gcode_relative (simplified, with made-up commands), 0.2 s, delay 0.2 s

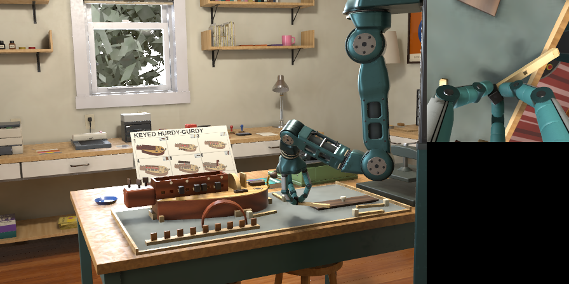R 303 -94 76, -14 -8 -99, -59 81 2, 13, tips 0 -16 151, 9 5 149, -15 9 151. Base. Camera -113 1446 503, 42 -90 -14, -91 -42 -3

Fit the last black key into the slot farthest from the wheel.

G91 G1 X24.0 Y43.5 Z5.2 A2.7 B-2.8 C0.6 S0.0
M100 (thumb) 0.0 0.2 -0.6
M100 (index) 2.0 1.0 1.1
M100 (middle) -2.0 0.0 0.0
